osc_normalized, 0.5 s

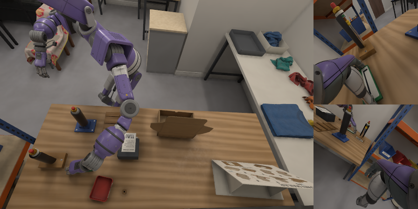R 363 -193 120, 0 1 -100, 71 71 0, 68, tips 15 5 124, 21 88 125, 4 88 125, -12 88 122. L 512 474 15, 1 0 -100, -81 58 -1, 96, tips 15 14 122, 21 -107 124, 4 -107 125, -13 -106 122. Base. Camera 372 782 937, -43 -32 -84, -73 67 12

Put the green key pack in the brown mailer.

[0.000, 0.000, 0.000, 0.000, 0.000, 0.000, -0.41, 0.000, 0.000, 0.000, 0.000, 0.000, 0.000, 0.000, 0.000, 0.000, 0.000, 0.000, 0.000, -0.110, -0.023, -0.001, 0.002, 0.006, -0.140, -1.00, 0.001, 0.094, -0.030, 0.001, -0.061, -0.020, 0.000, -0.026, -0.009, 0.000, -0.025, -0.008, 0.000, 0.000, 0.000]
